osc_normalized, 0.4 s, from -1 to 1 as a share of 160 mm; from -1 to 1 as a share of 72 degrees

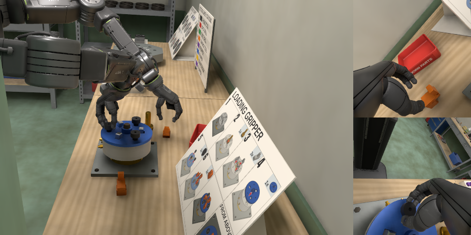R 441 5 980, 12 -13 -98, -68 71 -18, 23, tips 12 21 104, 20 57 105, 5 57 105, -8 34 48, -18 35 43. L 624 157 933, 1 2 -100, -99 15 0, 32, tips 13 -17 104, 20 -62 105, 5 -61 105, -8 -34 56, -18 -32 50. Base. Camera 538 -916 1447, 10 90 -43, 99 -7 7

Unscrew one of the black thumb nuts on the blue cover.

[0.004, 0.001, -0.002, 0.005, -0.001, -0.657, 0.28, -0.003, -0.010, 0.000, 0.002, 0.017, 0.000, 0.000, 0.011, 0.000, 0.000, 0.000, 0.000, 0.000, 0.000, 0.000, -0.002, -0.001, 0.001, 0.000, 0.000, 0.000, 0.20, 0.000, 0.000, 0.000, 0.000, 0.000, 0.000, 0.000, 0.000, 0.000, 0.000, 0.000, 0.000, 0.000, 0.000, 0.000, 0.000, 0.000, 0.000]
